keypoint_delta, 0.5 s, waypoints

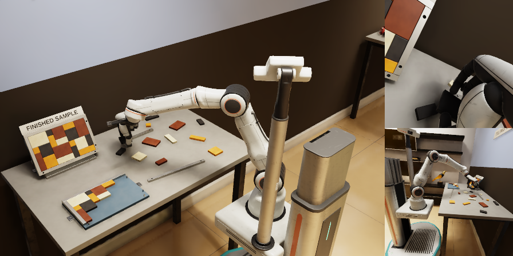R -299 1074 1659, -5 99 11, -40 -12 91, 27, tips 23 33 155, 23 99 156, 9 64 89, -14 61 80, -31 59 73. Base. Camera 1982, 1 52 86, 100 -2 0

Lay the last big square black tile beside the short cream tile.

R508506300486498523489499488t501511498i502490497m500500500r500500500l501499500 B500500500
